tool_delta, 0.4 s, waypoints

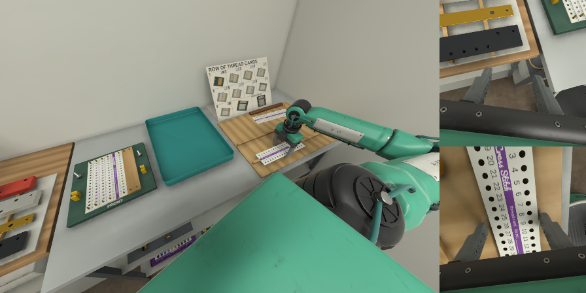R 295 516 476, 0 100 0, 46 0 -89, 78. L -598 413 -33, -5 79 61, 100 0 8, 60. Base. Head -39 46. Camera 1346, 0 72 69, 100 0 0

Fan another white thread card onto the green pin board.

R523502499500538500500 L500500500500500500500 B500500500
